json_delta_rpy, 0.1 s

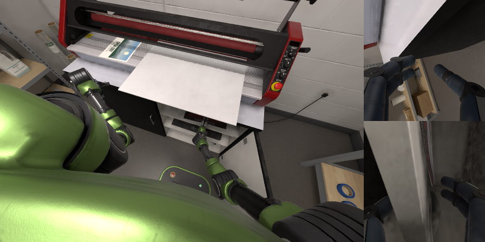R 615 5 602, 99 -2 -10, 11 0 99, 53, tips 0 -36 146, 12 34 146, -12 34 146. L 443 736 884, 49 62 -61, -38 -48 -79, 30, tips 0 24 145, 12 -23 147, -12 -23 147. Camera 94 24 1493, 44 16 -88, 34 -94 0

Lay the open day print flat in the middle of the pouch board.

{"right": {"position": {"x": -6.9, "y": -0.2, "z": 1.7}}}
